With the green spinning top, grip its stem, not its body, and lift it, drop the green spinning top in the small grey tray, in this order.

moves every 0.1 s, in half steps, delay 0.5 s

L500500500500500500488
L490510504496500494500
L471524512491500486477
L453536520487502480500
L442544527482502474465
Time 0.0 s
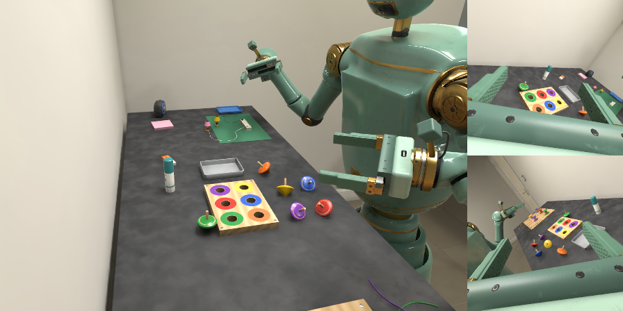C526 R517563528482507402408535519110e576612575 L536566383410507542540480589110e636613372

R502498501 L437544529480502468500
L435542528478500468483
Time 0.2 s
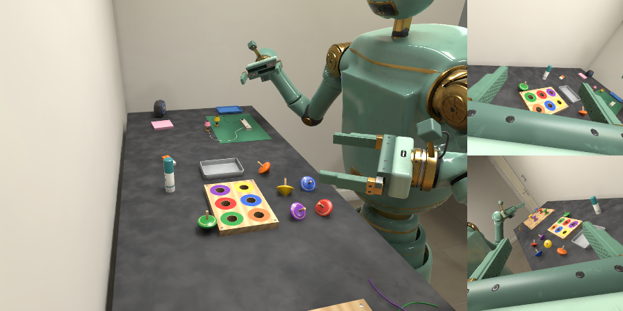C526 R517563528482507402408535519110e576612575 L536566383410508542540480589110e636613372

L433540527478500470500e409448447
L435540528479500470489
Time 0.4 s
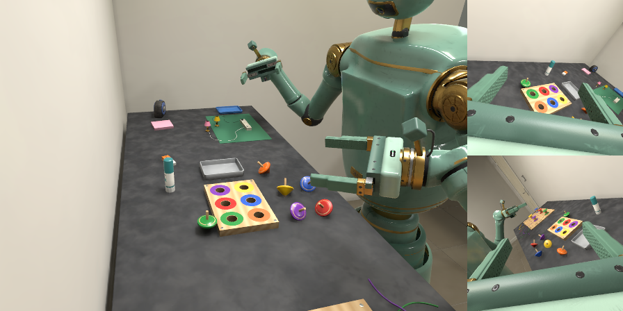C526 R517563528482507402408535519110e576612575 L530571385411518542539482590110e632609366

L436538526480500468500
L436538526478502468488
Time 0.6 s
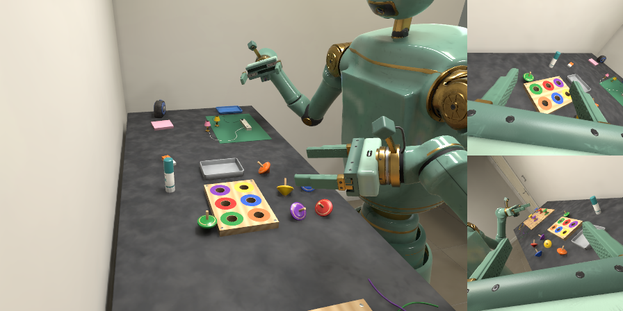C526 R517563528482507402408535519110e576612575 L523576389414531542538484591075e626604358

L436540526478502470500
L438542527479502470500
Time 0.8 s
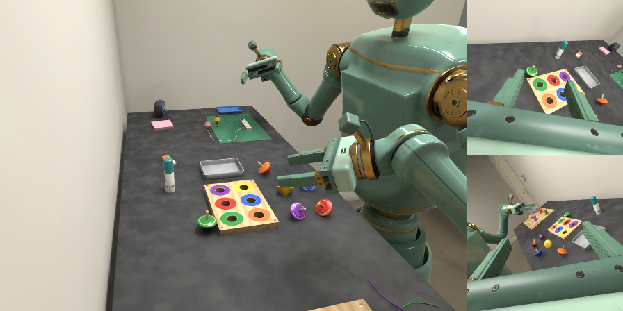C526 R517563528482507402408535519110e576612575 L515580392419544539537487592063e616598352

L441546524479500470500
L445552524479502470500e412462527
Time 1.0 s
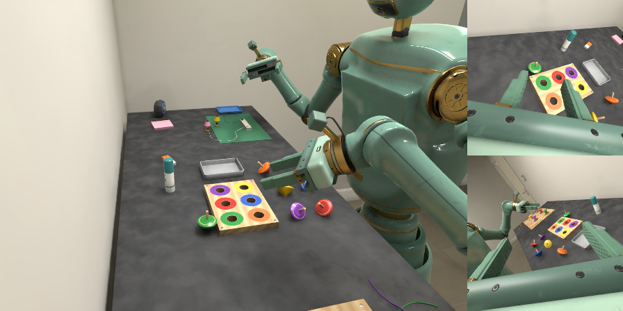C526 R517563528482507402408535519110e576612575 L508585395425556535536490593052e604593349

L456550519482502474500e431462522
L469544513488500482500e453470516
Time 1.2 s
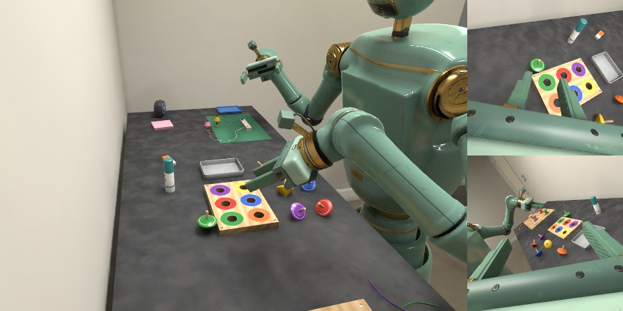C526 R517563528482507402408535519110e576612575 L503588397430564532536492593040e598591349

L482528508495500491500e476482507
hold
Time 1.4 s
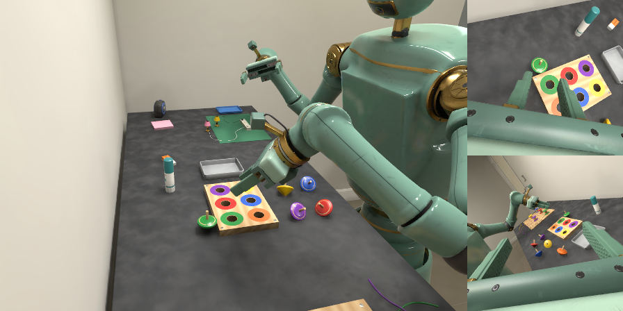C526 R517563528482507402408535519110e576612575 L496593400438574527535495593040e587588351

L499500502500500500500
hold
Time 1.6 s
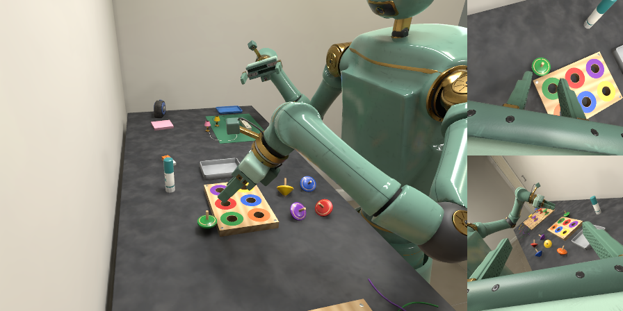C526 R517563528482507402408535519110e576612575 L490599402447582522536498593040e577584354

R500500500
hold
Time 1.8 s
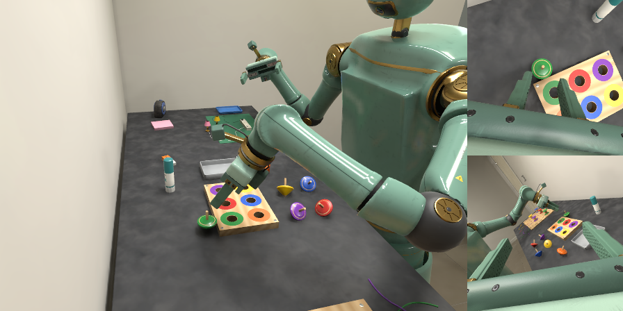C526 R517563528482507402408535519110e576612575 L487604403452586519535500593040e571580356

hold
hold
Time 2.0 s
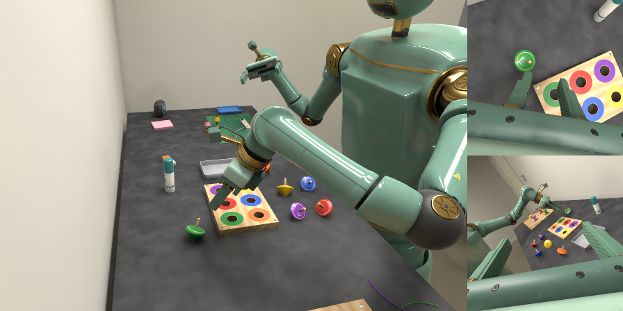C526 R517563528482507402408535519110e576612575 L486604403452586519535500593040e571580356

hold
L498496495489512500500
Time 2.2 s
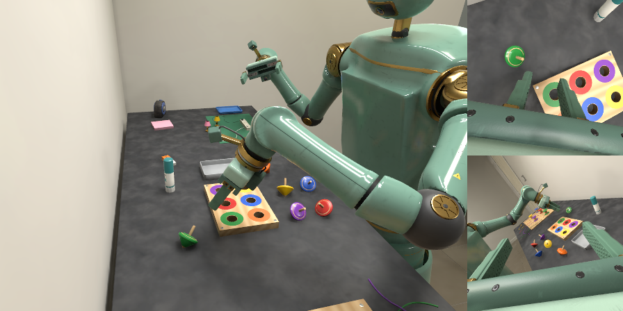C526 R517563528482507402408535519110e576612575 L486604404452586518535500594040e571580357

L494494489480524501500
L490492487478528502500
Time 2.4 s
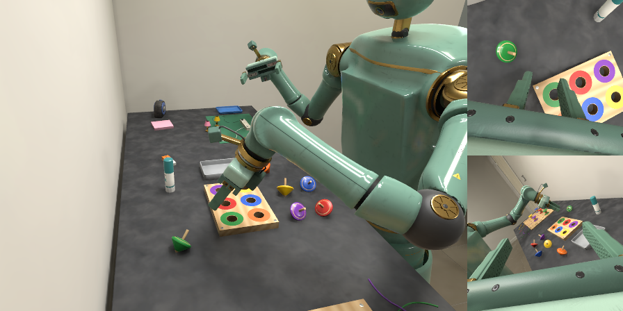C526 R517563528482507402408535519110e576612575 L486604404452586519535500593040e571580357

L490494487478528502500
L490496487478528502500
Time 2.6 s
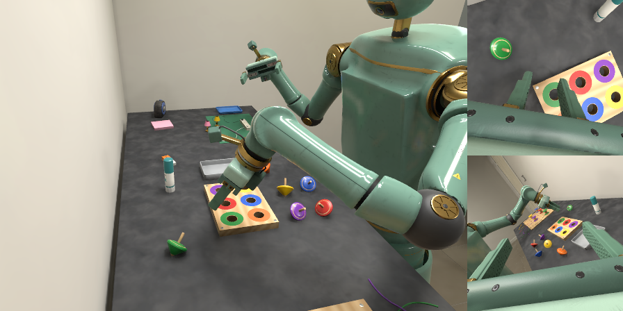C526 R517563528482507402408535519110e576612575 L486604404452586519535500593040e571580357

L491496486478528502500
L491496486478528502500
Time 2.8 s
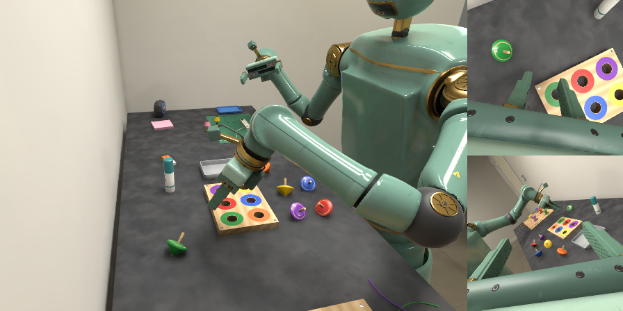C526 R517563528482507402408535519110e576612575 L486604403453587517541505591040e570579356

L491498486478528502500
L490500487478528502500
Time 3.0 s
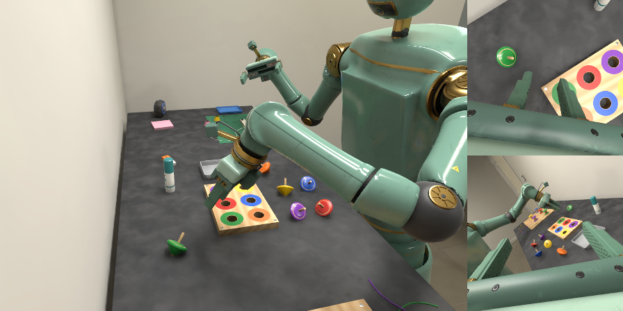C526 R517563528482507402408535519110e576612575 L484603401454588514553514584040e568574356

L490500487476528501500
L490498487476528501500
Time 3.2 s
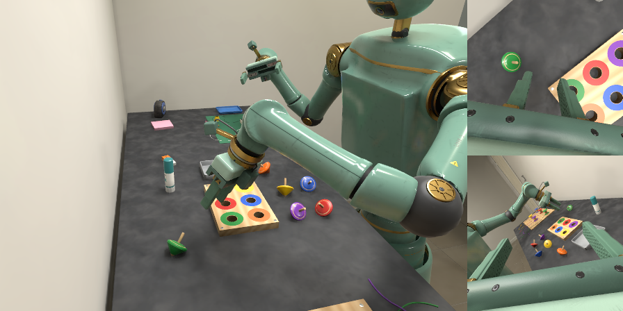C526 R517563528482507402408535519110e576612575 L483603400455588512559520578040e568573356

L490500487478526502500
L490502487478526502500
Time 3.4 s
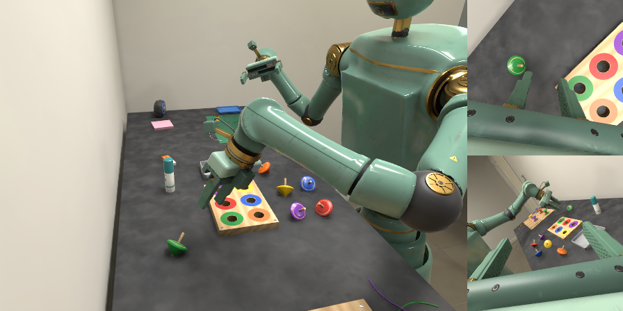C526 R517563528482507402408535519110e576612575 L482603398455589508569528567040e566570356

L490504487478528502500
L490504487478528502500
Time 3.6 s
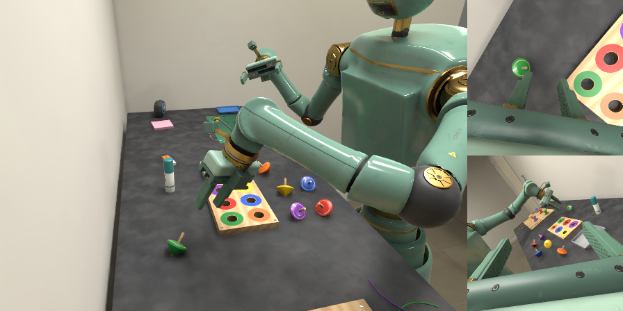C526 R517563528482507402408535519110e576612575 L481603397456589506574533559040e566569356

L490506487478528502500
L489506489478528502500
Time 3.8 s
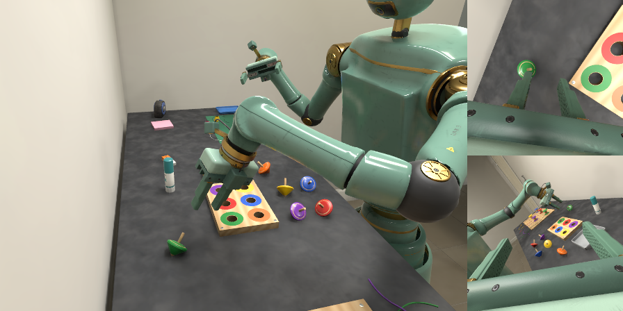C526 R517563528482507402408535519110e576612575 L480603396456590503579538547040e565567356

L491508490478528502500
L490510492480524503500
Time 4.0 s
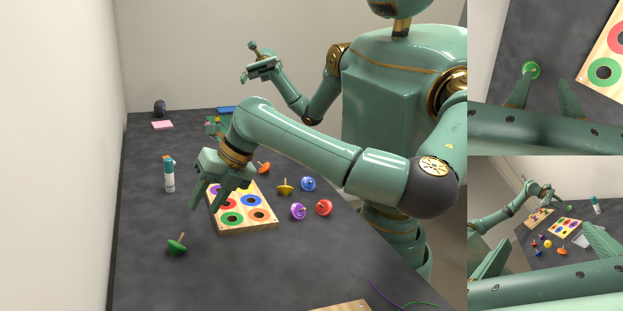C526 R517563528482507402408535519110e576612575 L479604394455589499583542536040e564565356

L490510494482522502500
L494506498489512500500
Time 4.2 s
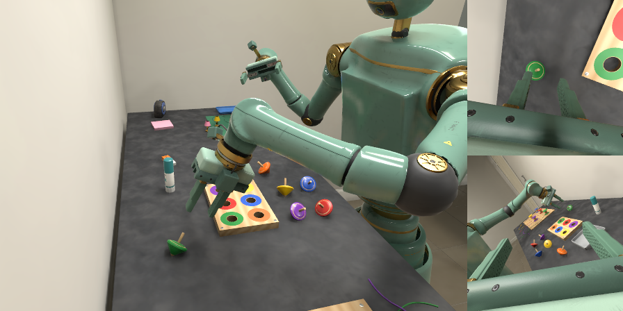C526 R517563528482507402408535519110e576612575 L477604393454589497586545523040e564564357

L500500500497504501500
hold
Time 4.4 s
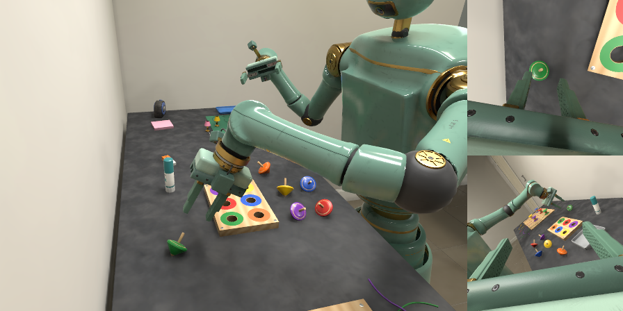C526 R517563528482507402408535519110e576612575 L476605392453588494588547509040e563563357

hold
hold
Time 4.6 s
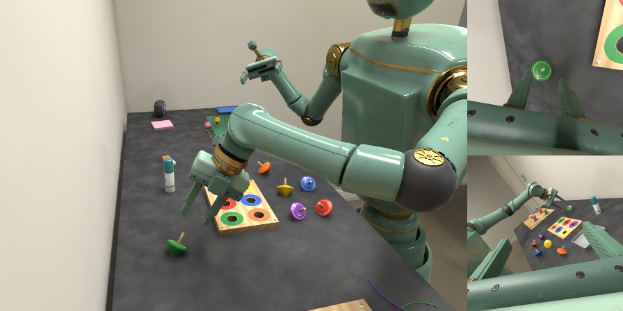C526 R517563528482507402408535519110e576612575 L475607391452587492588548498040e563563357

hold
L492514499
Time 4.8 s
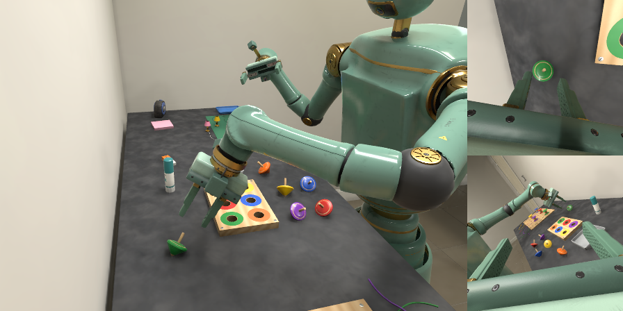C526 R517563528482507402408535519110e576612575 L474607391452587491587548493040e562562357

L482530497
L476540495
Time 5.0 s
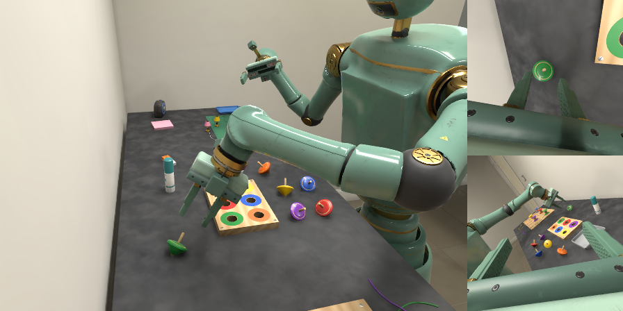C526 R517563528482507402408535519110e576612575 L474607391451587491587548493040e563563357

L474542494
L480534496500500500500
L488520497
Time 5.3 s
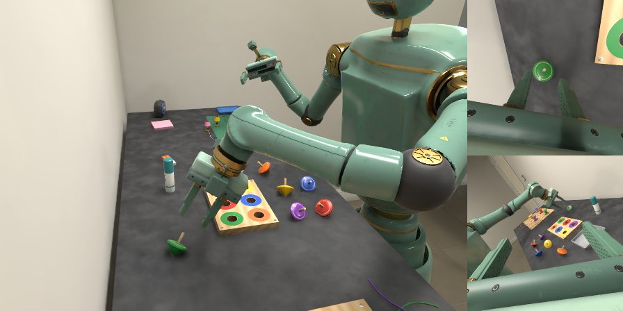C526 R517563528482507402408535519110e576612575 L474608391451587491587548493040e562563358

L496508500
hold
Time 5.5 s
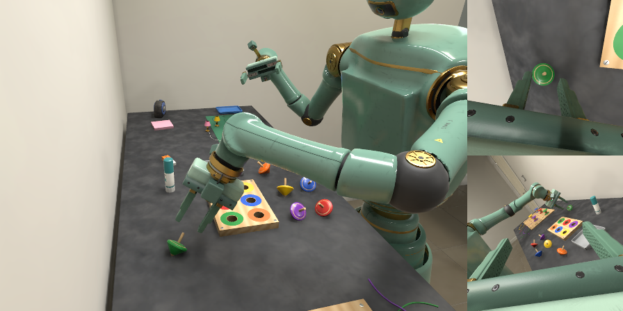C526 R517563528482507402408535519110e576612575 L472611390452587491587548493040e562564359

hold
L501498498500500500460
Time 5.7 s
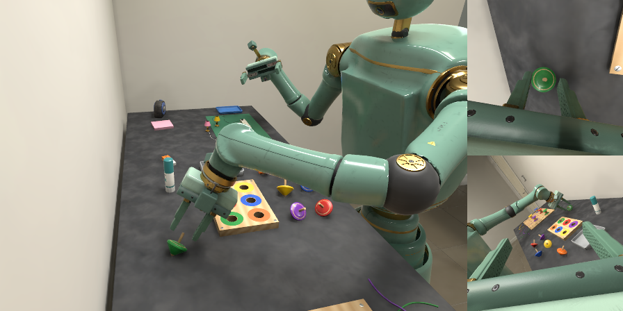C526 R517563528482507402408535519110e576612575 L469616390452587491588548493040e560567361

hold
hold
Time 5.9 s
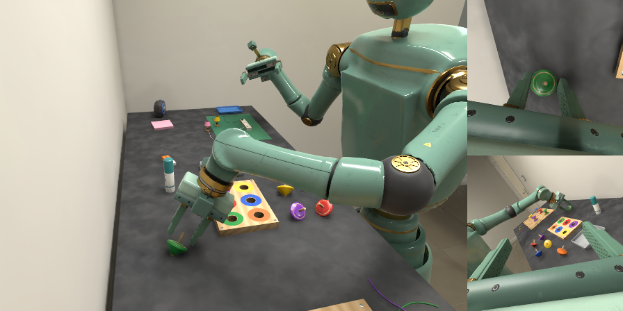C526 R517563528482507402408535519110e576612575 L468618390452587491588548493040e559568362

hold
L502496501
L501482503
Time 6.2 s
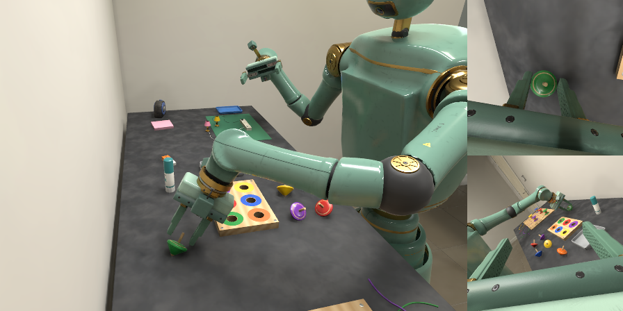C526 R517563528482507402408535519110e576612575 L468618390452587491588548493040e559568362

L501464503
L502440507e496476499
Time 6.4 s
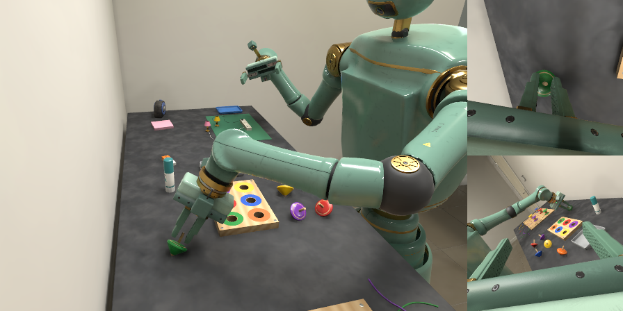C526 R517563528482507402408535519110e576612575 L468618389452587491588548493005e559568362

L505424515500504500500
L509418527500508500500
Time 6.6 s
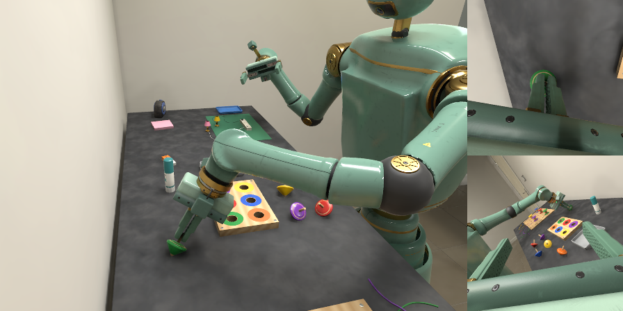C526 R517563528482507402408535519110e576612575 L468618389452587491588548493005e559568362

L508422533500508500500
L509438538500506500500
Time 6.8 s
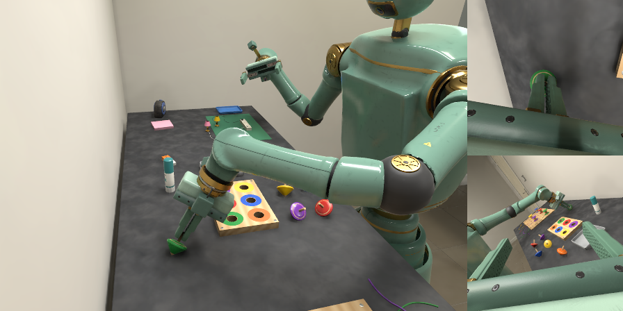C526 R517563528482507402408535519110e576612575 L468616390452587491588548493005e559566362

L510458534500506500500
L507478520
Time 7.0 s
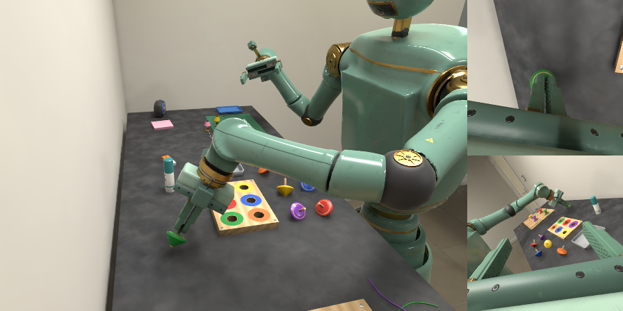C526 R517563528482507402408535519110e577612575 L468608391452587492587548493005e559563361

hold
hold
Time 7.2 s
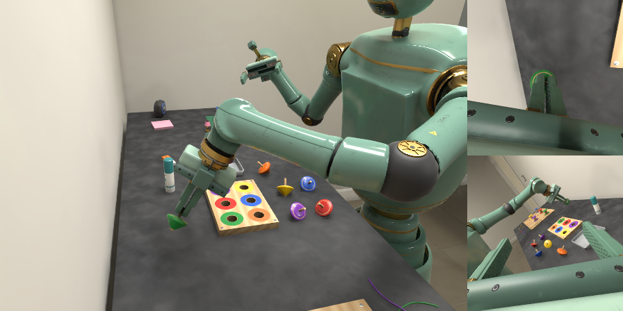C526 R517563528482507402408535519110e577612575 L469599394451587493587548490005e558558361

hold
L506498522500504500500
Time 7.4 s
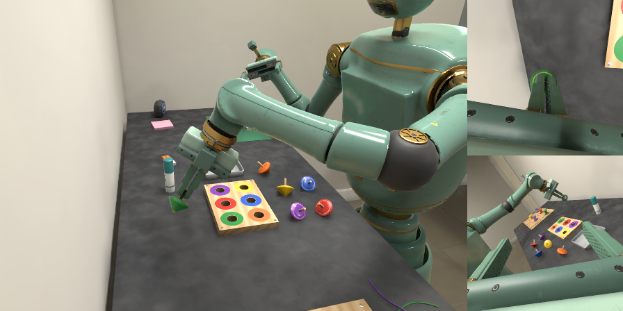C526 R517563528482507402408535519110e577612575 L470595397451587494587548488005e557556362

L512496546500510500500
L518496569498514499500
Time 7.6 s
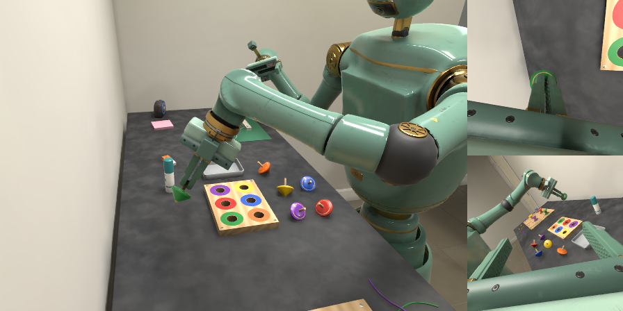C526 R517563528482507402408535519110e577612575 L470592400451587495587548487005e557555362

L525496589501518498500
L527498601501522498500
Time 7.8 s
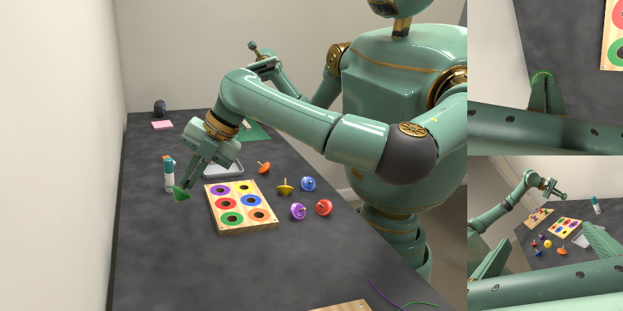C526 R517563528482507402408535519110e577612575 L470592399451587495587548487005e557555362

L529498606500524500500e472506538
L530500609500524500500
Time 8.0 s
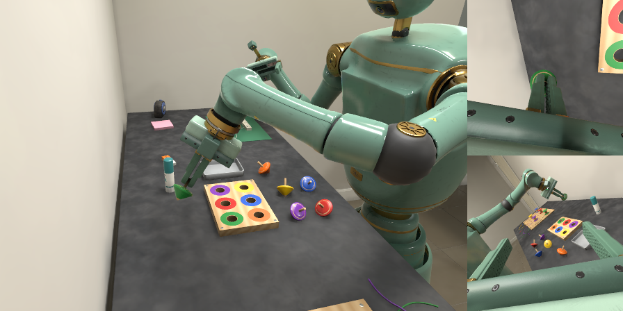C526 R517563528482507402408535519110e577612575 L471592403451587496586548485005e556555363

L530504609500522500500
L528506608500522500500
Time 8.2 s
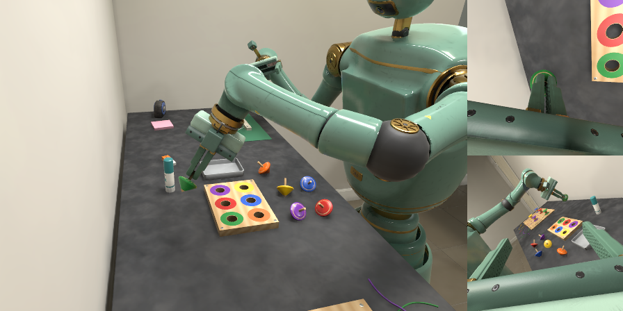C526 R517563528482507402408535519110e577612575 L473591411451587498586548480005e555554364

L529510606502524501500
L529516606503524499500
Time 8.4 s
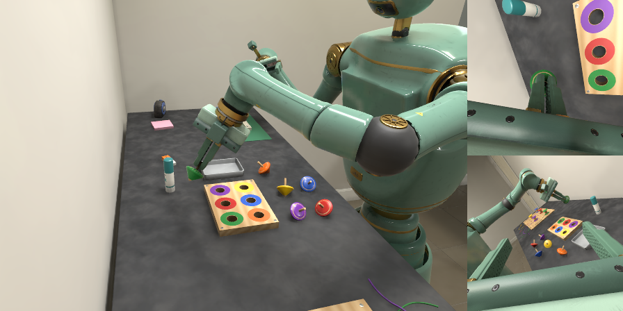C526 R517563528482507402408535519110e577612575 L476591423452587503584547472005e552554368

L528524604501524498500
L528538597500522500500e482512555
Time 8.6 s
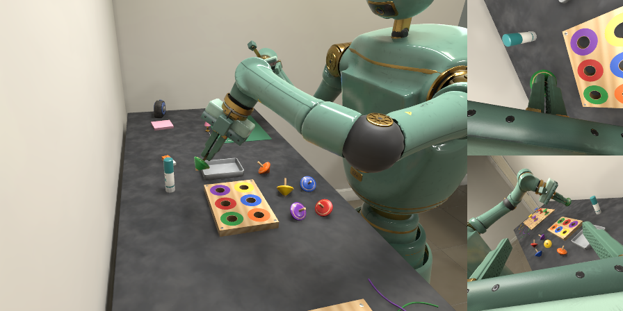C526 R517563528482507402408535519110e576612575 L480592437452587508580547463005e548555375

L527552588502522501500e486522551
L520564564502516501500e493536538
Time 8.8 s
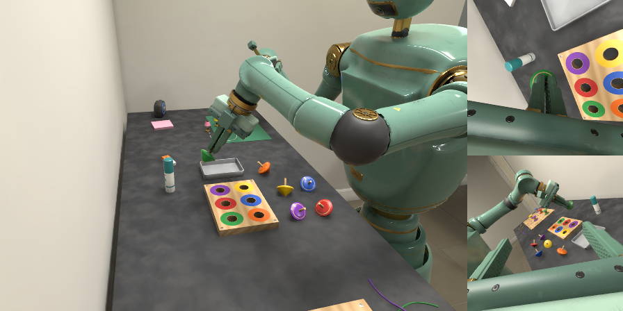C526 R517563528482507402408535519110e576612575 L483593449453587512577547456005e545555381

L510568539e498534527
L505556519e500518515
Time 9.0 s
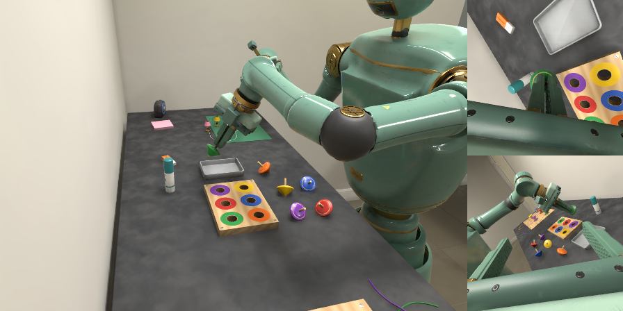C526 R517563528482507402408535519110e576612575 L486595458454588515574547452005e543556384

L504542506e502512505
L502528501
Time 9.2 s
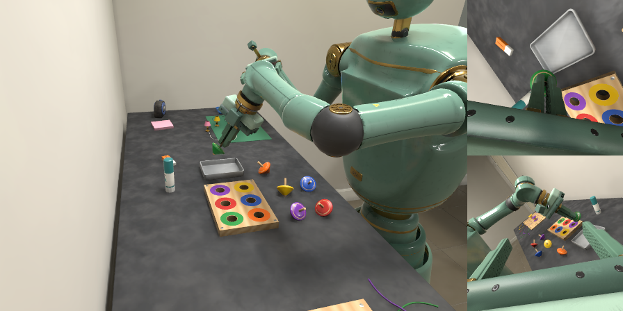C526 R517563528482507402408535519110e576612575 L489601471456588520568547444005e541558393

L501520498
L502510501
